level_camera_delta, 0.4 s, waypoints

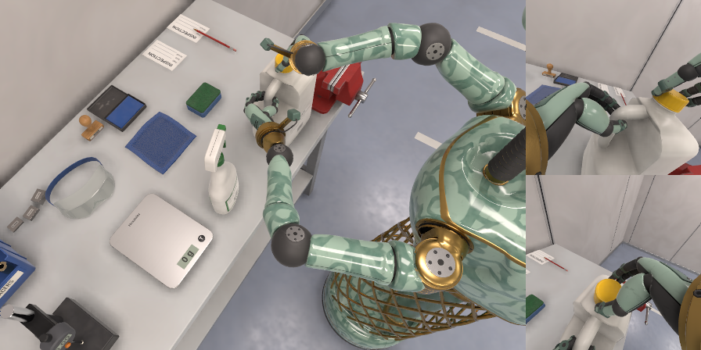R 40 702 639, -43 87 25, 50 0 86, 43, tips 13 10 104, 18 64 105, 3 65 105. L -1 766 579, 36 37 85, 92 0 -39, 18, tips 13 -24 104, 18 -54 105, 4 -56 105. Camera 969, -2 90 44, 100 2 0

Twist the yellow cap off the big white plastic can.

R502499501500458500483t501531492i499480495m501488497 L502499501500500500485t501484495i499510496m500504499
